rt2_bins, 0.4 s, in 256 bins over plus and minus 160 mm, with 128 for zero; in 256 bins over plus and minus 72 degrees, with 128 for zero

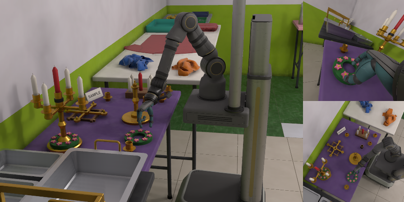R 306 360 768, -18 42 -89, 60 76 24, 25, tips 12 13 104, 13 65 105, 5 37 63. Camera -139 1783 1460, 26 -89 -36, -96 -27 -4

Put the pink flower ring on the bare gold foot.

0 128 128 125 128 128 128 175 128 128 128 128 128 128 128 128 128
